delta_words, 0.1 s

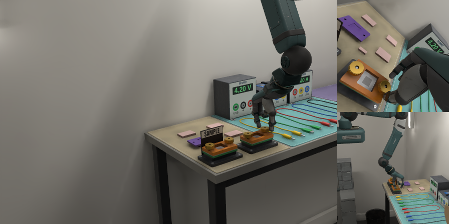R 258 377 1042, 0 100 0, -42 0 91, 18, tips 7 22 124, 15 68 125, 7 43 74. Camera 430, -2 29 96, 100 8 0

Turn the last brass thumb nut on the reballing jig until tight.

R left 26 near 7 ccw 5 close 3t510503501i500501500m500500500
